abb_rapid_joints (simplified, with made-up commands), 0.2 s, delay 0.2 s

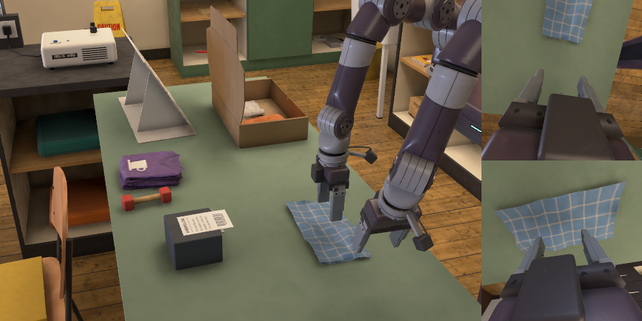R joints -24 60 5 94 -1 21 25, 449 -18 67, 0 -1 -100, -1 -100 1, 75. L joints 18 42 23 92 40 37 -143, 448 223 132, 1 -40 -92, -100 0 -1, 69. Torso joints 816. Base. Camera 926 1085 815, -20 -86 -47, -97 23 -1
T_ROB_R: MoveAbsJ [-23.8,60.4,4.7,94.3,-0.7,20.7,25.2], v10, fine, tool0;
T_ROB_R: g_MoveTo 74.5;
T_ROB_L: MoveAbsJ [17.7,41.8,23.2,91.9,39.7,37.1,-143.1], v10, fine, tool0;
T_ROB_L: g_MoveTo 68.5;
Set_torso [816.0];
Set_base [0.0,0.0,0.0];

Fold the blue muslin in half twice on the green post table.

T_ROB_R: MoveAbsJ [-24.0,66.0,5.5,89.8,-0.7,18.7,25.4], v150, fine, tool0;
Set_base [-0.2,0.0,0.0];
